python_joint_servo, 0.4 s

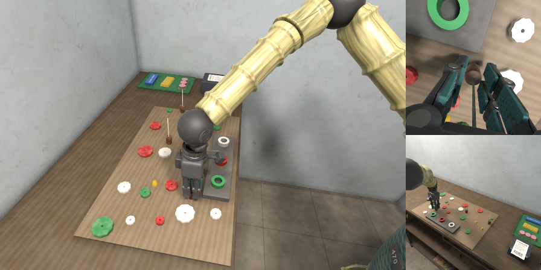R joints 128 18 47 105 -56 -57 46, 698 -1 54, 0 1 -100, -28 96 1, 26. Torso joints 543. Camera 519 374 607, 30 -71 -64, -90 -43 5
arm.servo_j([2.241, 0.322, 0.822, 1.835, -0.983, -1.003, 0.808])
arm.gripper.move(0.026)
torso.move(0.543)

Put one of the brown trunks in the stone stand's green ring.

arm.servo_j([2.246, 0.320, 0.823, 1.833, -0.979, -1.009, 0.807])
arm.gripper.move(0.016)
